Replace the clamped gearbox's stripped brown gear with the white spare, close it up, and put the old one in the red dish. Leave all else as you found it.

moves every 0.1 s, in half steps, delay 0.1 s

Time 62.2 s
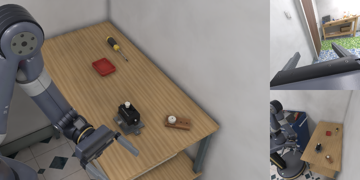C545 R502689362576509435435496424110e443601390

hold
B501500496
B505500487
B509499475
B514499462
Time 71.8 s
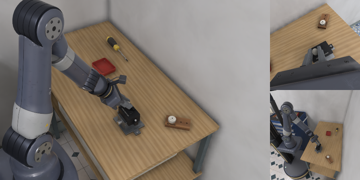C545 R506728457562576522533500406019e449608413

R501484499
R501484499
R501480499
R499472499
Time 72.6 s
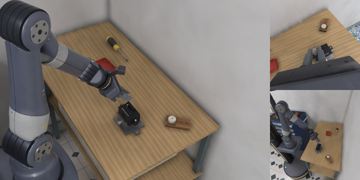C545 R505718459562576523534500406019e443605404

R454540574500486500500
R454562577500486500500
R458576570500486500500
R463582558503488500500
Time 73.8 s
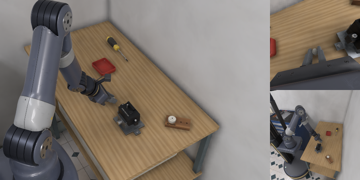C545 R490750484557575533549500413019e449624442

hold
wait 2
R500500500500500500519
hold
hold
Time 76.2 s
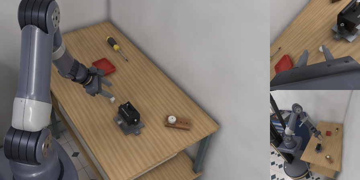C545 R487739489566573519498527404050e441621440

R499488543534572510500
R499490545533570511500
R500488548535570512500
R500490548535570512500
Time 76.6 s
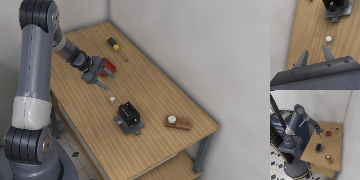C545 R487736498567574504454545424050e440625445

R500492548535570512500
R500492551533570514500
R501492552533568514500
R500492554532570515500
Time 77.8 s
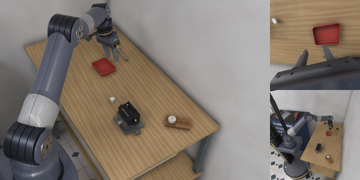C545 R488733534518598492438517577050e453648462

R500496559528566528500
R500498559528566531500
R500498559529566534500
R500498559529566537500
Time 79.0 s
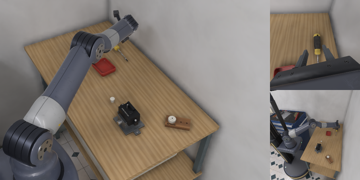C545 R488734574472573562578480559050e469666465

R498512520513526528500
R499508507506512514500
R499500499503504506500
R500496497
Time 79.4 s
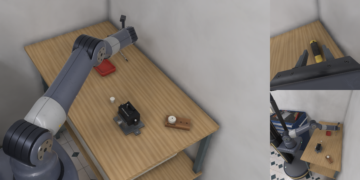C545 R488737579471559575592494540050e470670465

hold
R499500499
R497512500500498500500
R494524503500494500500
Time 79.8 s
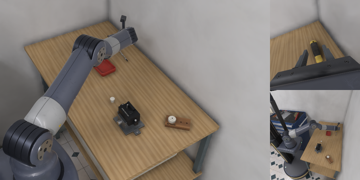C545 R488737579471559576592494539050e470670465

R493532507
R493534510
R493530510500498500500
R493526507
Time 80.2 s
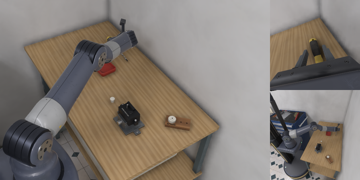C545 R487745582469559575591495542050e470680468

R495518506
R496512507
hold
R499500499
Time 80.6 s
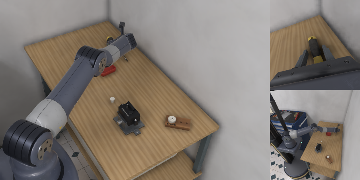C545 R486749584469559574590495542050e470685469

hold
R500498497500500500492
hold
R500498497500500500492
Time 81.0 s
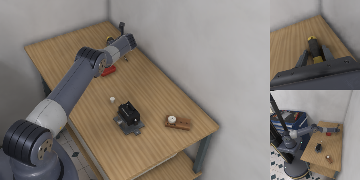C545 R486749584469559574590495542045e470685469

hold
R500496497500500500492
hold
hold
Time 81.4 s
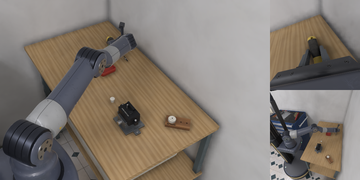C545 R486749584469559574590495542034e470685469

R500496497501500501492
hold
R500498497
hold
hold
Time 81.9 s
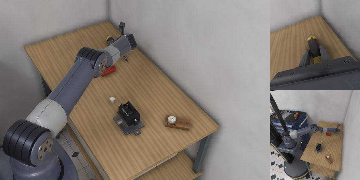C545 R486749584468559575591495542033e470685468

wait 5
R500488497
R498480496
R498474493
R497476492
R498484493
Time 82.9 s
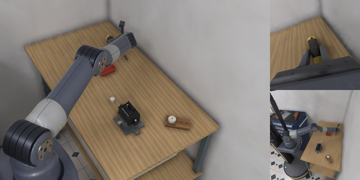C545 R486746583468558575590495542033e470682468

hold
hold
R500488479500498500500
R502480456500496500500
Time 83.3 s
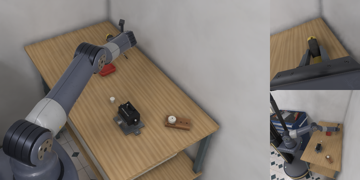C545 R486744583468558575590495542033e469680468

R510474426501492499500
R515478403500488500500
R520482391500486500500
R523488388500486500500
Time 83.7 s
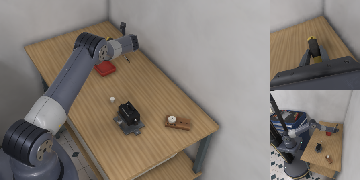C545 R487741568464558573588495547033e472663462

R523490386500486500500
R524492384499486501500
R525496385499486501500
R525500385500486500500
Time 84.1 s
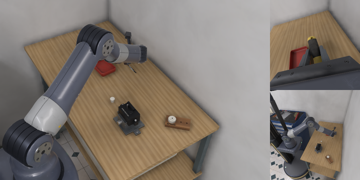C545 R492739545458558569583495555033e478650452

R525504385500486500500
R526510388500486500500
R525518398499484499500
R520526413499486499500
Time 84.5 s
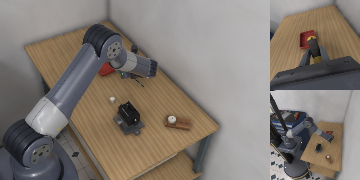C545 R497740521451558565578495563033e485644441

R512532448499490501500
R503534479
R501528496
R501516499
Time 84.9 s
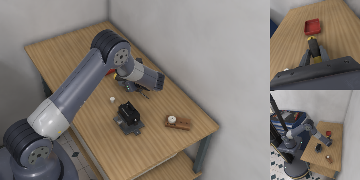C545 R500747509446558561573496568033e490647438

R499506499
R499500499
hold
hold
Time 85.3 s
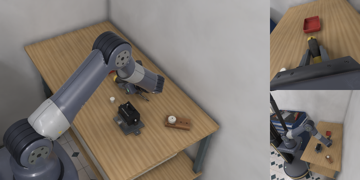C545 R500749509446558561573496568033e491649439

R501498499501500499515
hold
R499498499500500500500
hold
hold
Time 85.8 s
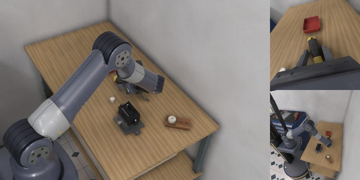C545 R500749509447558561573495568048e491649439

hold
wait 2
R499498499491500492500
R496500499481500480500
R493500499467498468500
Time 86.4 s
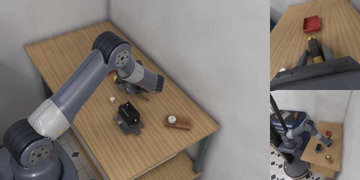C545 R500749509448561559573496568048e490648439

R493502499455498457500
R493502502452498451500
R493502502451496450500
R496502502449496449500
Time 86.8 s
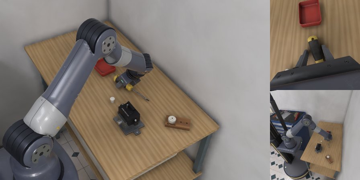C545 R498750509469588537570496571048e478638442

R497502500451498450500
R497502500449498449500
R496500499448498447500
R497496500451498447500
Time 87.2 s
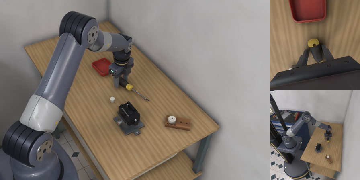C545 R498750510504600500567497574048e464639451

R499494499455498451500
R499494499464500462500
R499496499476500476500
R500498497487500488500
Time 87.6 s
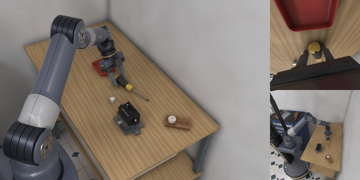C545 R497749511536588469566499575048e454650463

hold
hold
hold
hold
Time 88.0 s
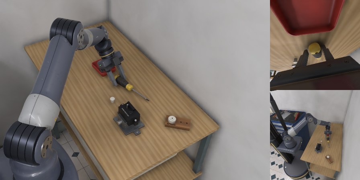C545 R497749511541584464566500575048e453653465

hold
R500500497
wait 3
R499498501
R497498503500502500493
hold
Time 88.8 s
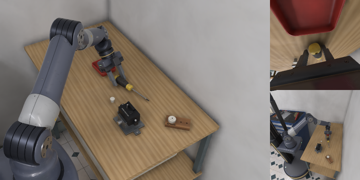C545 R497749511541584464566500575048e453654465

R500498500
R500498500501500499493
hold
R500498497500500500493
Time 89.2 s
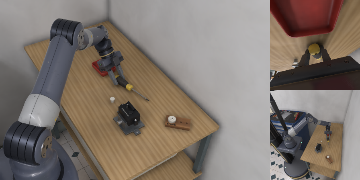C545 R497749512541584464567500575034e453654465

R500498497
R500498497500500500493
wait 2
R500484497
R500466497503500503500
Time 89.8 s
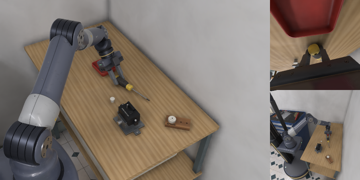C545 R497750512541584463567500575033e453654465

R499444499512502511500
R493428499521504519500
R490408496531504528500
R488394489539506538500
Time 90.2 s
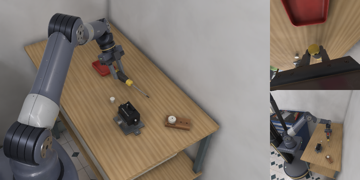C545 R496739512534589470568499574033e454644459

R492390479548508546500
R496396472551508548500
R501404463552508550500
R508416453554508551500
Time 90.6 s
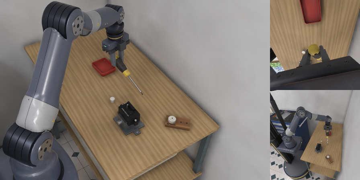C545 R494714507498600507573496569033e458620432

R514432443555508552500
R522448434555508552500
R526474432552508550500
R531494433550508546500
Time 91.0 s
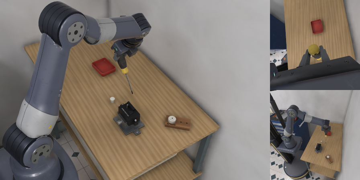C545 R498702495465581546578498563033e465614415

R525512452536506532500
R517524472519502517500
R505530488509500508500
R501530496
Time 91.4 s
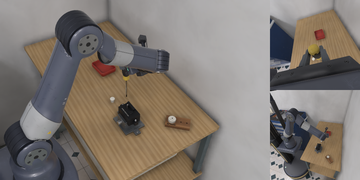C545 R502704486452561564580500560033e473617413

R499524499
R499518499
hold
hold
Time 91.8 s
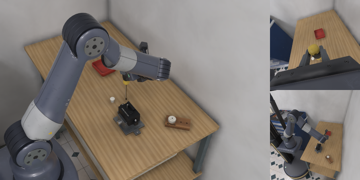C545 R502709486452559565580500560033e476619414

hold
R504514493487500491506
R510516482475500483500
R519520474465500473500
